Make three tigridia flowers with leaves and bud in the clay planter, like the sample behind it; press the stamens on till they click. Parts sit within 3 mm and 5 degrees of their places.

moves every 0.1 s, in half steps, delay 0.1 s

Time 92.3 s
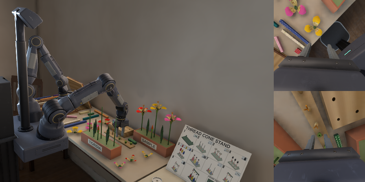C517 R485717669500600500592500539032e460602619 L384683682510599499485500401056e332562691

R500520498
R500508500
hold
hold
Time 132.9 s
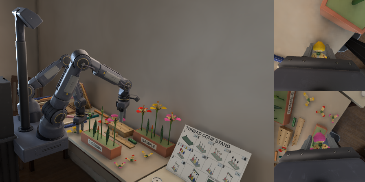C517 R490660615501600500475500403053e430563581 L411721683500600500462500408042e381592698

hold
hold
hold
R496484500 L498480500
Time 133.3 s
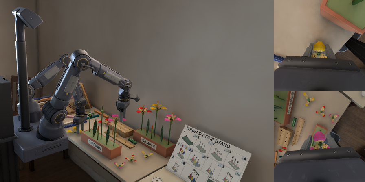C517 R489660615501600500475500403053e430563581 L411721683500600500462500408042e381592698

R498468498 L500456500
R506464494500498500500 L506426498500498500500
R520468488500496500479 L512406498500496500500
R543478473500494500500 L522398498500494500500
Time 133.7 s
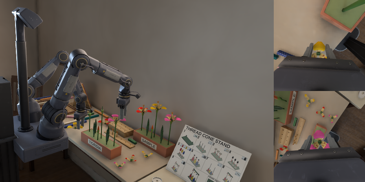C517 R491654614501600500476500403053e428562579 L412709683500600500463500407042e375586699

R561492461500494500500 L532400495
R565516459500492500500 L542402493500496500500
R561538463500492500500 L546404491500496500500
R551556467500492500500 L550408487500496500500
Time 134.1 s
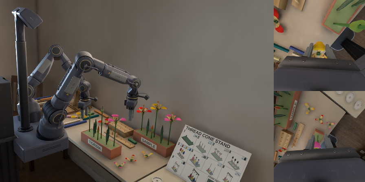C517 R504655607500600500481500402032e434565581 L420688682500600500466501406042e364577697

R543568471500492498500 L556410483500496500500
R534564479500494498500 L558412479500494500500
R524552485500494498500 L559416473
R512536490 L559422463500496500500
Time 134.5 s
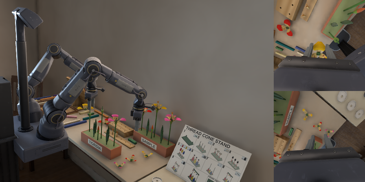C517 R514670601500600500487500401032e446573585 L434666677500600500470500405042e364573691

R506522494 L559428453500496500500
L557436441500496500500
R498500500 L557442433500494498500
L554448427
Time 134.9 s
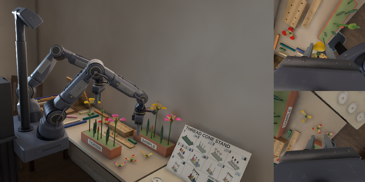C517 R515673600501600500488500401032e448575586 L446653667500600500472500404042e370574685

L552456425500496500500
L547464431500496500500
L539474443
L525482459
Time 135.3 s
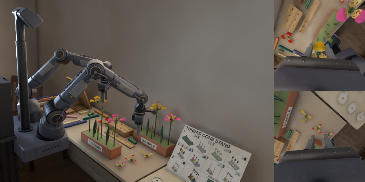C517 R515674600501600500488500401032e448574586 L458643650500600500476500403042e383579672

L513490476
L506494490
L500496496
hold
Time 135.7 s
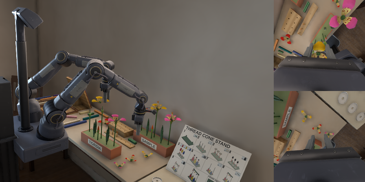C517 R515673600501600500488500401032e448574586 L460642646500600500476500403042e385581669

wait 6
L496498502
hold
hold
hold
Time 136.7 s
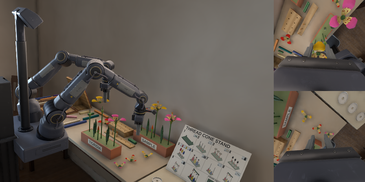C517 R515673600501600500488500401032e448574586 L460642647500600500475500403042e385581669

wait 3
L504500488
L509502476
L515502466
L519502464
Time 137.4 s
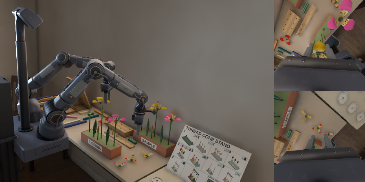C517 R515673600501600500488500401032e448574586 L463643642500600500475500403042e388583665

L513504472
L508506484
L502506494
L498508498
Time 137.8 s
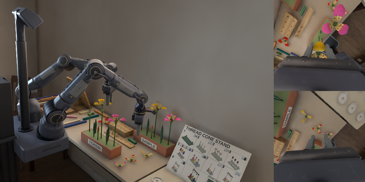C517 R515673600501600500488500401032e448574586 L466644638500600500475500403042e390586662

L496508500
L496508502
L496508502
L496506500
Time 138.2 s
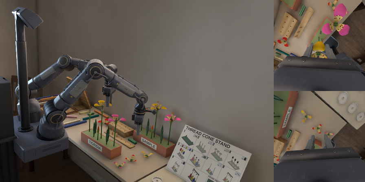C517 R515673600501600500488500401032e448574586 L466646638500600500475500403042e391586662

hold
hold
hold
hold
L498508500e504508508
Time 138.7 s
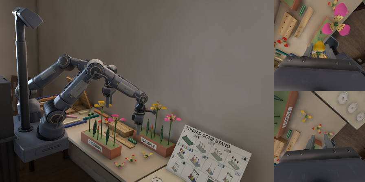C517 R515673600501600500488500401032e448574586 L465647638500600500475500403042e391586662

L498518498500498498500
L498520498
L496516498502498498511
L496510500502500498500
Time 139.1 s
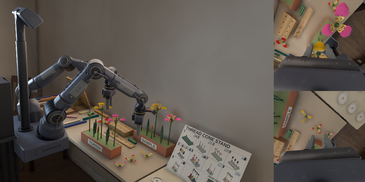C517 R515673600501600500488500401032e448574586 L466650637501600500476501403042e391587664

hold
hold
hold
hold
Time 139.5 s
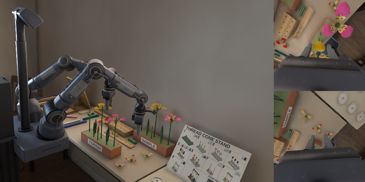C517 R515673600501600500488500401032e448574586 L466651637502600501476502403053e391587664

R510510510 L496480500
R524526521500496500500 L496462502500498500500
R541546533500486500500 L496454518500490498500
R553560541500478500500 L493456540498482498503
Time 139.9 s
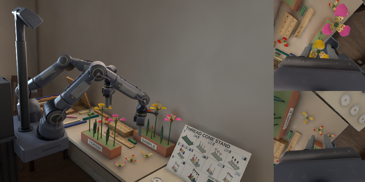C517 R519678603501600500490500400032e451577588 L466646638502600501478502403053e390586663

R557572547500476500500 L489468570498474496500
R555578547500474500500 L488484594500468496500
R551580545500472500500 L486506602500466496500
R547580543500474498500 L486522602500464496500
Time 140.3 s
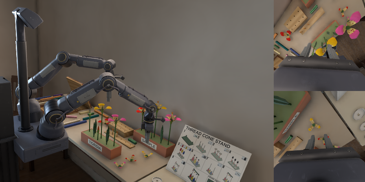C517 R532694613499600500509500400032e464594595 L464641654504600501498501400056e385582670

R539572539500478498500 L486540598500466496500
R531558533500480498500 L486550592500466496500
R521540524 L486556588502466494500
R512524516 L488562582502466494500
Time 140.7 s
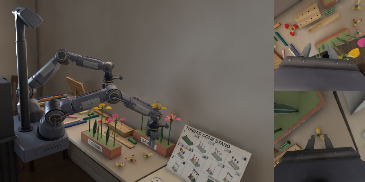C517 R540709621499600500525500403032e472613601 L462651676507600502525500403056e381580680

R504510506 L488566580502466496500
L488568578502466496500
L490568578502466496500
L490570578502466496500
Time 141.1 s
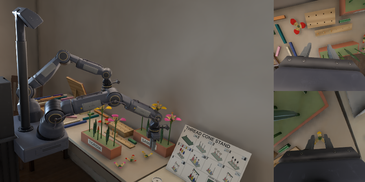C517 R541711622500600500525500403032e473618602 L460666693509599506549500413056e379583687

L490572578504466496500
L490570578504466496500
L488570580504466496500
L488568578504468496500e515544532
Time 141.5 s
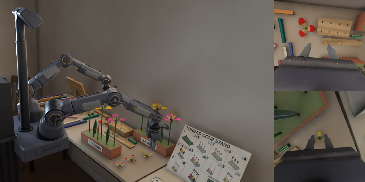C517 R541711622500600500525500403032e473618602 L459682711510599510570501429056e382589693

L490570580504466496500
L490568580504466496500
R498498500 L490568580504466496500
L490566578504466496500
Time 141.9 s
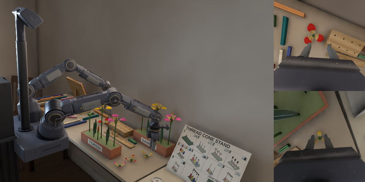C517 R541711622500600500525500403032e473618602 L457699731508598516588500452056e387602700

L489558568504470498500
L491548556504476498500
L493532540502484498500
L495520524502490498500
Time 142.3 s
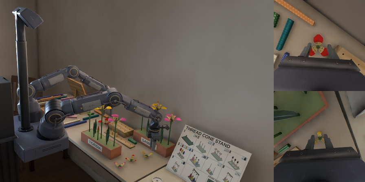C517 R541711622500600500525500403032e473618602 L456710742507598519595500468056e389611703

L496508512
L496500502
hold
L498498500500500500500
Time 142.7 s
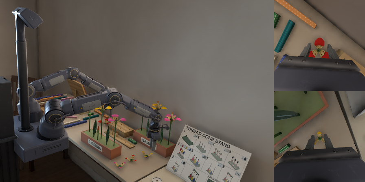C517 R541711622500600500525500403032e473618602 L455711745506598520596500471056e390614704

L498498500
hold
hold
hold
R498510500
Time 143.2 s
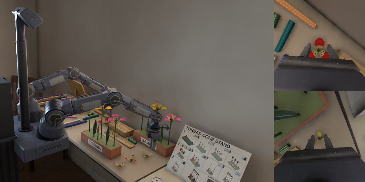C517 R541711622500600500525500403032e473618602 L455711745506598520596500471056e390614704

R498524500
R496534500
R498536502502498500500
R498528500
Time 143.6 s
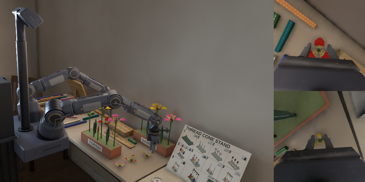C517 R542717622500600500525500403032e474622602 L455711745506598520596500471056e390614704

R496520498500500500500
R498508500
hold
hold
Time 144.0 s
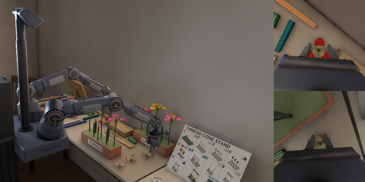C517 R542721622500600500525500403032e475626602 L455711745506598520596500471056e390614704

R496496498500500500484
hold
R496498500
hold
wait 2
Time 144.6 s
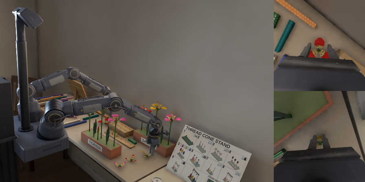C517 R542721622499600500525500403019e475626602 L455711745506598520596500471056e390614704

hold
R498496500500500500497
hold
hold
hold
R496498500
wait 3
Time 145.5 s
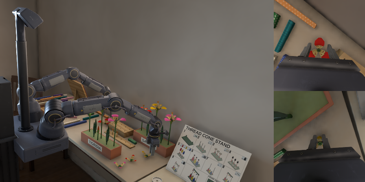C517 R542721622499600500525501403019e475626602 L455711745506598520596500471056e390614704

hold
R496478500 L498512502
R492456500500498498500 L500524506
R480430504500494498500 L500534508
R466410511500490500500 L500538508500502500500
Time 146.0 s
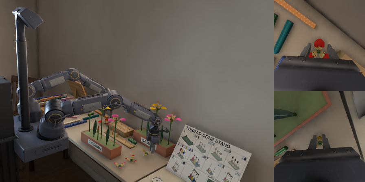C517 R540713622500600500527500404019e473617602 L456716746506598520596500471056e391619705

R460398515500486500500 L500532506
R456400513500486500500 L500520504500500500484
R454400513500488500500
R452398515498488502500
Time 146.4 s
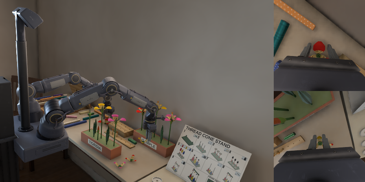C517 R533695625500600501535500406019e467602601 L456721747506598520596500470056e392623705

R450400515498486502500
R450402515500486500500
R448404515500486500500
R446404515500488502500
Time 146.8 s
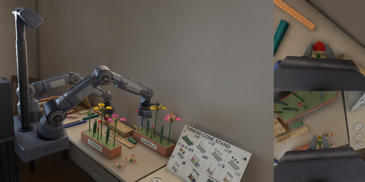C517 R521670629500600500546500411019e454582597 L456721747506598520596500470042e392624705

R442408517500488502500
R440412517500486500500 L498500500500500498497
R432414519500486500500
R426418520500488500500 L498498500500500500500
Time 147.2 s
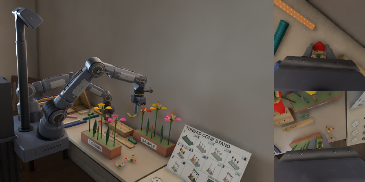C517 R510653632500600500554500416019e446574594 L456721747506598520596500470042e392624705

R418428520498488500500
R412442522498488502500
R402460524500486502500
R398480524500486500500
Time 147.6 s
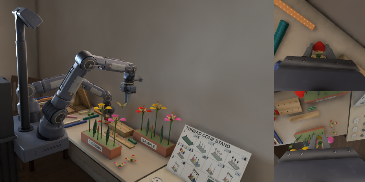C517 R490639638500600500562500422019e432564586 L456721747506598520596500470042e392624705

R395496526500486500500
R397508530500488500500
R411516528500490500500
R426518524500490502500
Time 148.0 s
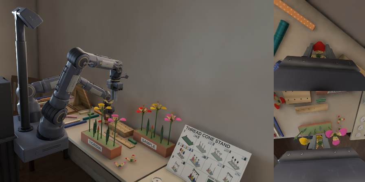C517 R470639643501600500569499427019e426561582 L456721747506598520596500470042e392624705

R448514515500494502500
R468508509500496500500
R482502504
hold
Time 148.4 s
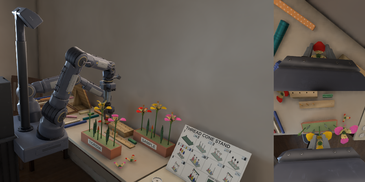C517 R461642647500600500572499431019e424560581 L456721747506598520596500470042e392624705

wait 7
L498498498
hold
L498498498
hold
hold
hold
hold
hold
R498504500
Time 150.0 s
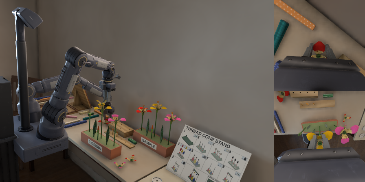C517 R461642647500600500572500431019e424560581 L456721747506598520596500470042e392624705

R500510500
R500510498
R498508498
R498508498
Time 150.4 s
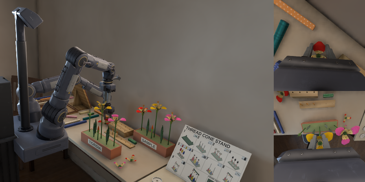C517 R461644647500600500572500431019e424560582 L456721747506598520596500470042e392624705

R498508500
R498508500
R498508498
R498508498
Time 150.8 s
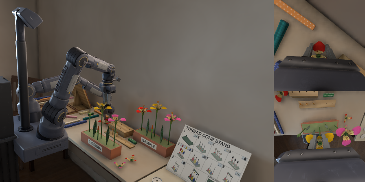C517 R461646647500600500572500431019e424560583 L456721747506598520596500470042e392624705

R498506500
R496504500
hold
hold
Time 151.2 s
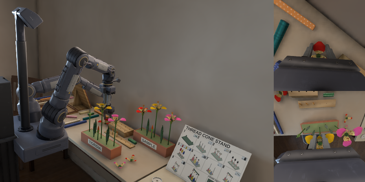C517 R461648647500600500572500431019e425560583 L456721747506598520596500470042e392624705

hold
R498504498
R500510498500498502509
hold
hold
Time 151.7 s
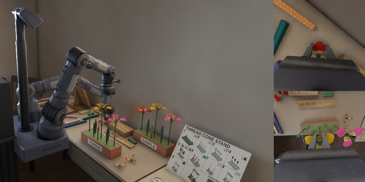C517 R461649647500600500572500431019e425561583 L456721747506598520596500470042e392624705

hold
hold
hold
R498482500 L498480498
